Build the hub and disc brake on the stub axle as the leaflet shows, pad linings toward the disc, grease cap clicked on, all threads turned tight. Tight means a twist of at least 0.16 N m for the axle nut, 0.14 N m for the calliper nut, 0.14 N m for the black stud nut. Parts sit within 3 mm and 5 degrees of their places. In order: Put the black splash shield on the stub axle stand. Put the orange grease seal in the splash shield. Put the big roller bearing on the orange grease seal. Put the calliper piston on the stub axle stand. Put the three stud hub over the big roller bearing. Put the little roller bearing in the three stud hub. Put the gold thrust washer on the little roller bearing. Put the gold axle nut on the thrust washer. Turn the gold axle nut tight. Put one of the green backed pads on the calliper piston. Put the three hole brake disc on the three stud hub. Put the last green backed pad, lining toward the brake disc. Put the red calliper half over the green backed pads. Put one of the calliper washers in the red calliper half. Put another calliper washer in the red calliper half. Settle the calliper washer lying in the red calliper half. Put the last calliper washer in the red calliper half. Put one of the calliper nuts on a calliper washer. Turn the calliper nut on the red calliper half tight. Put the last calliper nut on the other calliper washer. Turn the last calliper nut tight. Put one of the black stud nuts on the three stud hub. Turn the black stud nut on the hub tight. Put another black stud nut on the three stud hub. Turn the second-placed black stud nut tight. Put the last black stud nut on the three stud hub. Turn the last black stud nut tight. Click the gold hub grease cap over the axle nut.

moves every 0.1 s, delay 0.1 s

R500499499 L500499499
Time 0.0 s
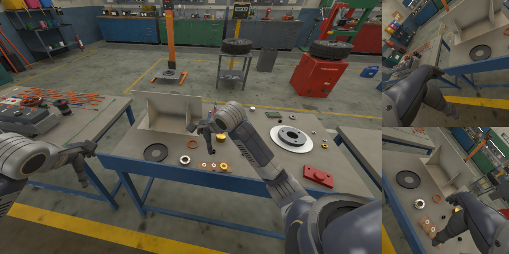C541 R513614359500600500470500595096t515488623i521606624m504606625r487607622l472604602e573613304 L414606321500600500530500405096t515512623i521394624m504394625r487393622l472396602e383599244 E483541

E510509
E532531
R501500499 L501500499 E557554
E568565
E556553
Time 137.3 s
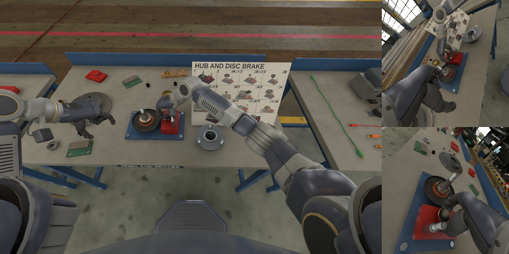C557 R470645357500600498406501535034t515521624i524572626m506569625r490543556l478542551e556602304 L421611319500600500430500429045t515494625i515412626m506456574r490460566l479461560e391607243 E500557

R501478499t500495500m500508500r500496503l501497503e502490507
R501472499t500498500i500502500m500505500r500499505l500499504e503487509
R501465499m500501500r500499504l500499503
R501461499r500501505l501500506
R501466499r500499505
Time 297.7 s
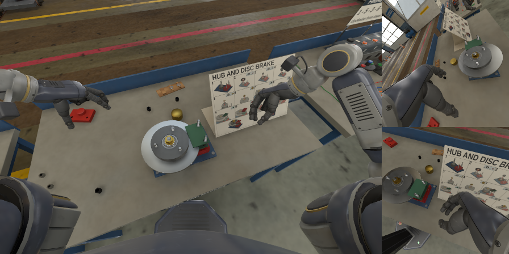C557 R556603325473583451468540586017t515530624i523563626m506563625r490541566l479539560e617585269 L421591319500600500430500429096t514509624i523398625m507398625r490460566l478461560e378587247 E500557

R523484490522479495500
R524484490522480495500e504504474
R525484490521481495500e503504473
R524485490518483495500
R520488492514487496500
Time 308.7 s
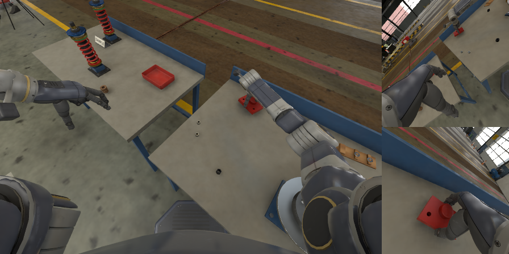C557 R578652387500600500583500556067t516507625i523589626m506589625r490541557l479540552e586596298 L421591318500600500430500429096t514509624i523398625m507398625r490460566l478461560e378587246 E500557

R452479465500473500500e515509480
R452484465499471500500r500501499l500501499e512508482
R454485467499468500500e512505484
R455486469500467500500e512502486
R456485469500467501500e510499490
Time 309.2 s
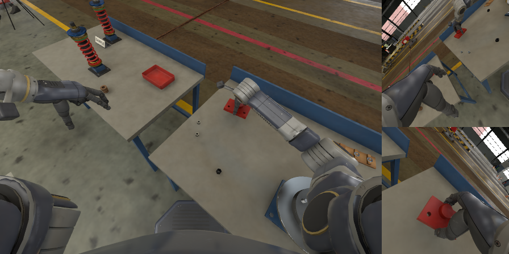C557 R554642370501600500545500589067t516506625i523589626m506589625r490542556l478542551e595601287 L421591319500600500430500429096t514509624i523398625m507398625r490460566l478461560e378587246 E500557

R456485468500467501500e509497493
R455485468500467500500e507495498
R452485466500468500500e503493504
R449484465499469500500e499492510
R448483463499472501500e493492515
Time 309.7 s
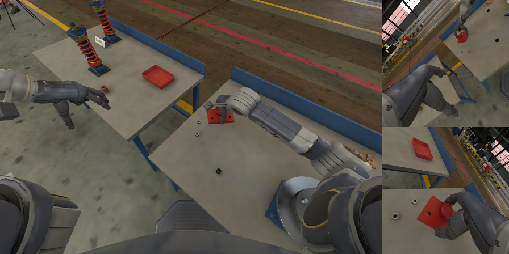C557 R529635353501600501485500599067t516506625i523589626m506589625r490543556l478542551e599599284 L421591319500600500430500429096t514509624i523398625m507398625r490460566l478461560e378587247 E500557

R448483463500475501500e489492519
R448483463500474500500e486491523
R449483463500472500500e482490525
R451483464500470501500t502550486e480488525
R453485466499469501500e478487524
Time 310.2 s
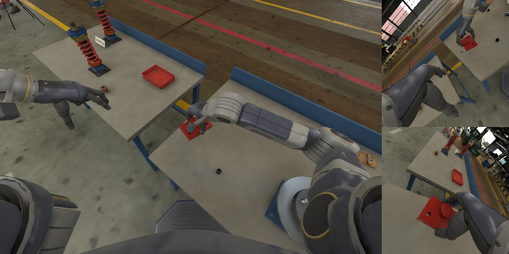C557 R501627333501600500438500578067t516506625i523589626m506589625r490543556l478542551e592594295 L421591319500600500430500429096t514509624i523398625m507398625r490460566l478461560e378587247 E500557

R455485468500468501500e475486524
R457485469500468501500e472486523
R458486469500468500500e468486523
R457486469500468500500e463485522
R455485468500467501500e457487519
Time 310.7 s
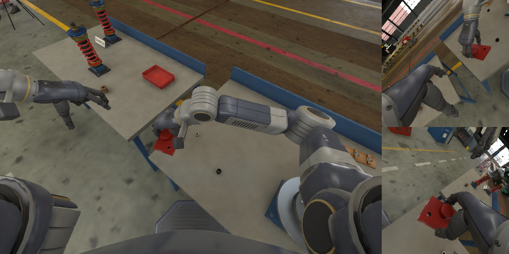C557 R476620315501600500404501529067t515506625i523589626m506589625r490543556l478542551e577587308 L421591319500600500430500429096t514509624i523398625m507398625r490460566l478461560e378587247 E500557

R454484467500468501500e451488516
R456485467500472501500e449488512
R460486469500477501500e452489507
R469488477500484501500e462492503
R480492484500490501500e474496500
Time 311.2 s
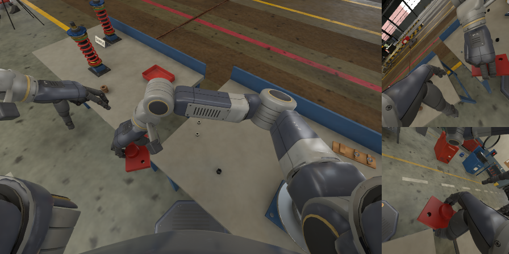C557 R452614298500600500403501474067t514506625i523589626m506589625r490543556l478542551e552580316 L422591319500600500430500429096t514509624i523398625m507398625r490460566l478461560e378587247 E500557

R492495492e488497500
R499497497500499500500
R502498500
hold
hold
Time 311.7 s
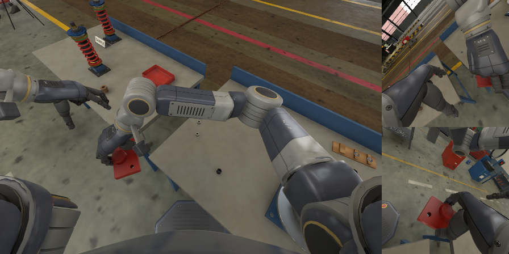C557 R446612294500600500406501465067t514506625i523589626m506589625r490543556l478542551e544578316 L422591319500600500430500429096t514509624i523398625m507398625r490460566l478461560e378587247 E500557

hold
hold
R502499499
hold
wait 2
B498498497
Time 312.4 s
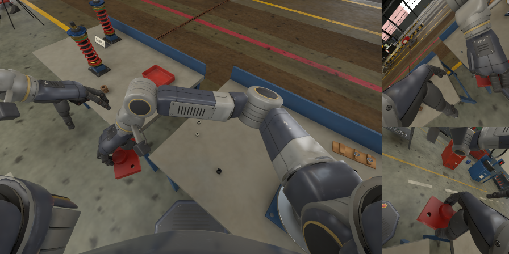C557 R447612294500600500406500466067t514506625i523589626m506589625r490543556l478542551e545578316 L422591319500600500430500429096t514509624i523398625m507398625r490460566l478461560e378587247 E500557

B493492486
R502497498 B485483472
R505496497500500501500 B477474458
B470467446
B465463437
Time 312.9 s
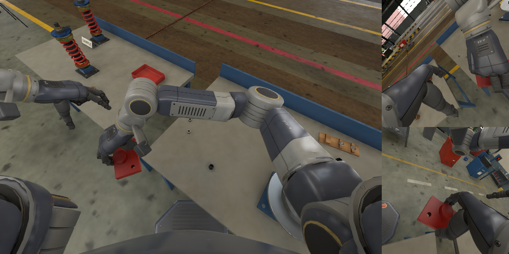C557 R448612294501600500406501466067t514506625i523589626m506589625r490543556l478542551e548578315 L423591318500600500430500429096t514509624i523398625m507398625r490460566l478461560e381587245 E500557

B462460431
B460458428
B460459428
B462461432
B467465439
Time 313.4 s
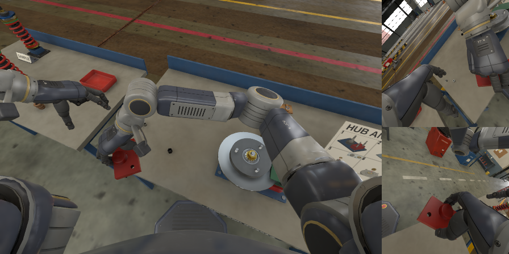C557 R447612294500600500406500465067t514506625i523589626m506589625r490543556l478542551e545578315 L422591318500600500430500429096t514509624i523398625m507398625r490460566l478461560e378587246 E500557

B472470449
B479477460
B487484474
B495493488
B501494492
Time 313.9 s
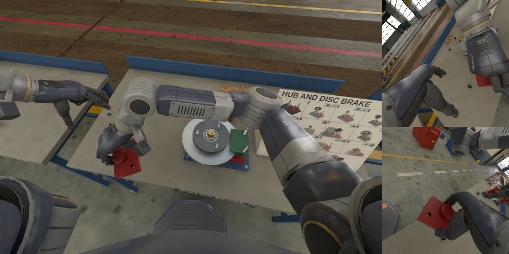C557 R446612295500600500406500465067t514506625i523589626m506589625r490543556l478542551e543579317 L421591319499600500430500429096t514509624i523398625m507398625r490460566l478461560e377587248 E500557

B507487482
Rt505550487 B511476467
B514465453
B517456442
B520450434
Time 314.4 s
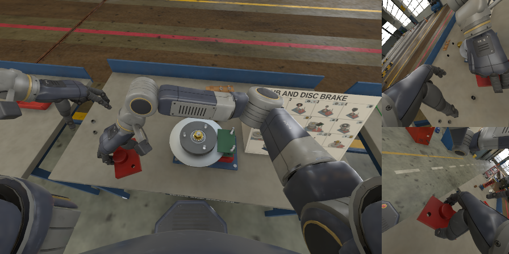C557 R448612295501600500406501466067t515506625i523589626m506589625r490543556l478542551e549579316 L423591319501600500430501429096t514509624i523398625m507398625r490460566l478461560e381587248 E500557

B521447430
B521446428
B520447429
B519450432
B517456440
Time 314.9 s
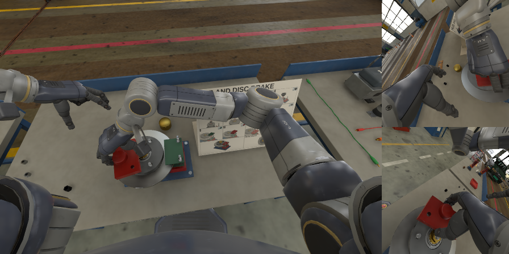C557 R447612294500600500406500466067t516506625i523589626m506588625r490543556l478542551e550578315 L422591318500600500430500429096t514509624i523398625m507398625r490460566l478461560e382587250 E500557

B514463450
B511472462
Rt503550486i499474497 B508483476
B503493490
hold
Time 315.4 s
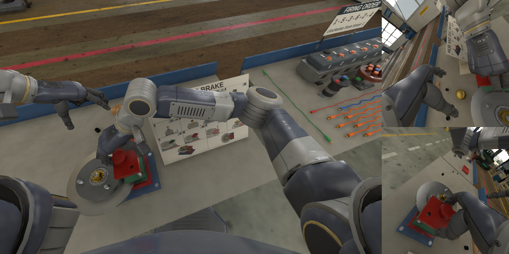C557 R446612294499600500406499465067t516506625i523589626m506588625r490543556l478542551e543578315 L421591318499600500430499429096t514509624i523398625m507398625r490460566l478461560e376587246 E500557

hold
hold
hold
hold
hold
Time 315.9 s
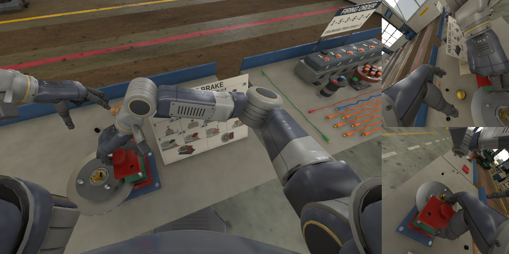C557 R447612294500600500406500465067t516506625i523589626m506588625r490543556l478542551e546579316 L422591319500600500430500429096t514509624i523398625m507398625r490460566l478461560e379587247 E500557

hold
hold
hold
R501505499
R501513499
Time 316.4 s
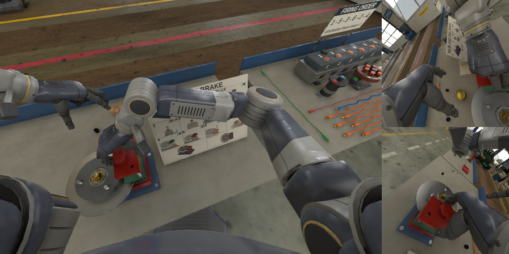C557 R447612294500600500406500466067t516506625i523589626m506588625r490543556l478542551e545579316 L422591319500600500430500429096t514509624i523398625m507398625r490460566l478461560e379587247 E500557

R501517499
R501514499500501500500
R501508498
Rt502550486
hold
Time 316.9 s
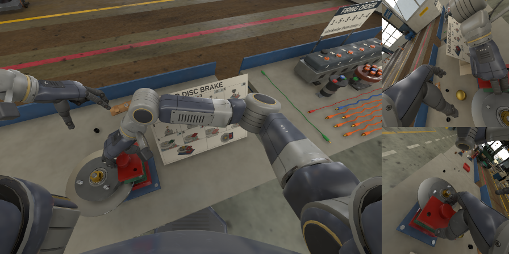C557 R447620294500600500406500466067t516506625i523589626m506588625r490543556l478542551e546583314 L422591319500600500430500429096t514509624i523398625m507398625r490460566l478461560e378587247 E500557

hold
hold
hold
R500498499500499500500
R500499499501499500500
R500503499
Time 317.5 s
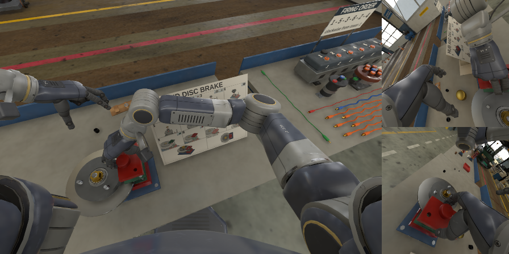C557 R446620294500600500406500466067t514506625i523588626m506589625r490543556l478542551e545583314 L422591319500600500430500429096t514509624i523398625m507398625r490460566l478461560e378587247 E500557

R501508499
R501513499
R501515499e502506498
R501516499e502505498
R501515499
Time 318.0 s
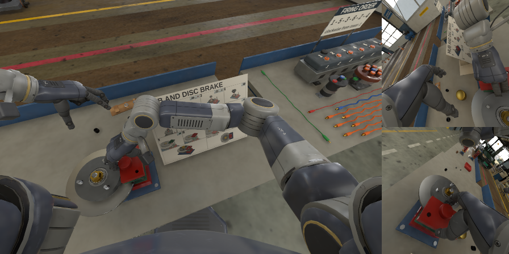C557 R446626294501600501406501465067t514506625i523588626m506589625r490543556l478542551e546586313 L422591319500600500430500429096t514509624i523398625m507398625r490460566l478461560e378587247 E500557

R501508499
hold
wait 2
Rt505550486
hold
hold
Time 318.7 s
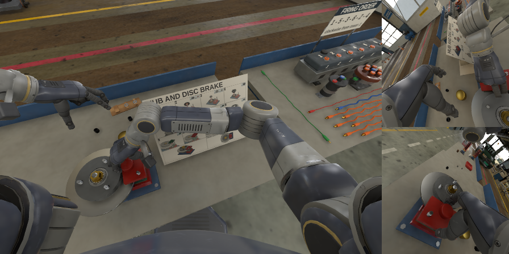C557 R446631294501600501406501465067t514506625i523588626m506589625r490543556l478542551e546588312 L422591319500600500430500429096t514509624i523398625m507398625r490460566l478461560e378587247 E500557

hold
Rt501527497i499487500m500486498
Rt499500500i500499500m500499500
R501497499t500499500i500502500m500501500
R501496499t500498500i500503500m500503500
R502493499t500498500i500504500m500504500
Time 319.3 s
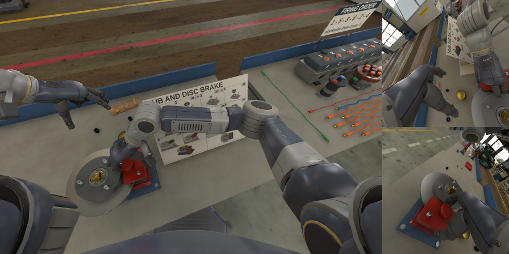C557 R446630294500600501406500465072t515503624i524590626m506590625r490543556l478542551e546588313 L422591319500600500430500429096t514509624i523398625m507398625r490460566l478461560e378587247 E500557

R502490498t500492499i500508500m500508500r500499502l500499501
R501485499t500492499i500508500m500507500r500497503l501498505
R501482499t500496500i500504500m500503500r500498506l500499503
R501482499t500500501i500498500m500498500r500499504l501499505
R501485499t500502501i500496500l501499504
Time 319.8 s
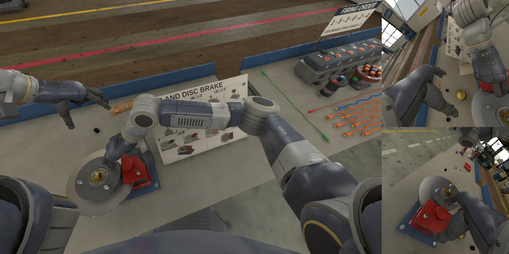C557 R446623294500600501406501465087t515495624i524599626m506598626r490540561l478540555e546585314 L422591319500600500430500429096t514509624i523398625m507398625r490460566l478461560e378587247 E500557

R501490499t500502500r500500502
Rr500500502l500499502
Rt500501500r500500502
Rr500500502l500500501
Rr500500502
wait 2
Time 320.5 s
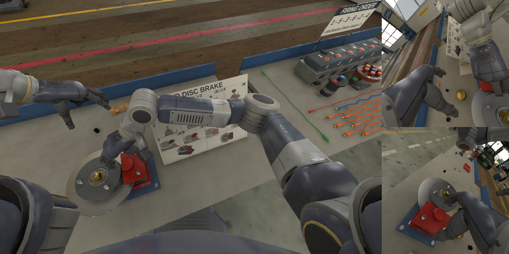C557 R446620294500600501406501465082t515498625i524595626m506595626r490540565l478539559e545583314 L422591319500600500430500429096t514509624i523398625m507398625r490460566l478461560e378587247 E500557

R501500499
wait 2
R502500499
hold
Lm500501500
Li498499500m499514499
Lt501502500i495497499m498543485
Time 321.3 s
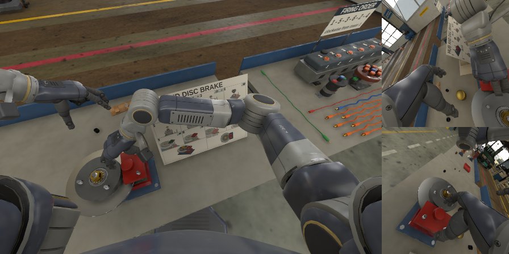C557 R446620294500600501406501465082t515498625i524595626m506595626r490540566l478539559e545583314 L422591319500600500430500429096t514509624i523398625m507398625r490460566l478461560e378587247 E500557

Lt501503499i493497498m499554461
Li494498499m501538454
Lm501515467
Lm501503486
Lm500501495
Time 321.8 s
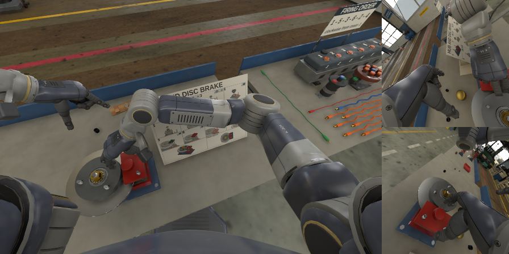C557 R446620294500600501406501465082t515498625i524595626m506595626r490540566l478539559e545583314 L422591319500600500430500429071t515512623i516396624m506456579r490460566l478461560e378587247 E500557

hold
hold
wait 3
R510499501500501500500 L500506506500497500500t500491501i500504501
R521498503500503500500e521500501 L498514515500494500500t500484501i500512501
R536497506500506500500e536502500 L496525527501489500500t500484498i500512501
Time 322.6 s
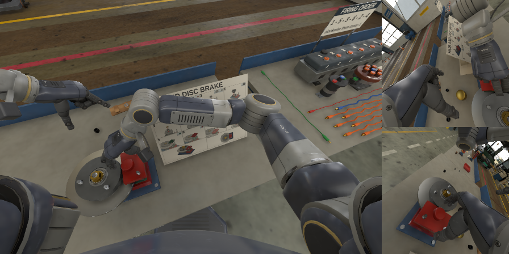C557 R448620295500600501406501466082t515498625i524595626m506595626r490540566l478539559e547583314 L421592320500600500431500428068t515510623i515396624m506457574r490460566l478461560e379587247 E500557

R549496508500509500500e550504496 L495533537501483500500t500487492i500509499
R559496510500512500500e559507489 L493539543501477500500t501487484i500510489
R563495511500515500500e563507481 L492543546502472501500t500491485i500512483
R565495510499516500500e564507473 L492545548502469501500t501489490i501510484
R565495510500517499500e562506466 L491545548502468500500t500496497i501509492
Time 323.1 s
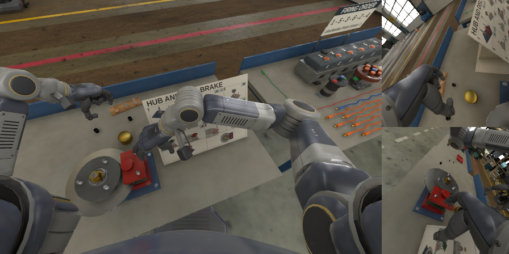C557 R474618300500600501401500484082t515498625i524595626m506595626r490540566l478539559e574586310 L417611340500600501460501408033t517485610i515419616m506457574r490460566l478461560e383595252 E500557

R565495511500518499500e559505459 L491545548503468500500t500495499i500504498
R565495511499518499500e556504452 L491545549503468501500t500496500i500505500
R566496511499519499500e550503445 L491545549502468501500t500497500i500504500
R565496511500519500500e543502439 L492544548502470501500
R565495511500519500500 L492541545503474501500t500501499i500502499
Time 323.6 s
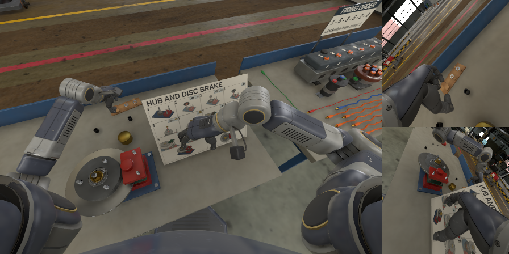C557 R508615306500600500402500518082t515498625i524595626m506595626r490540566l478539559e606589285 L412636367499600502518502402020t517477607i517428608m506457574r490460566l478461560e392603267 E500557

R565495511500519499500 L492537541503479500500t500494498i501508497m500500498r500500498l501500498
R565495511500518499500 L494528531502485500500t500500499i500502499m501500500r500500499l501500500
R565495512499518499500e512497446 L496518520501491501500t500500501i499498501m500500501r500500501
R565495512499517499500e507495453 L498508510i499496502r500500501l500500501
R564495511500515499500e503496461 L499502503501498500500
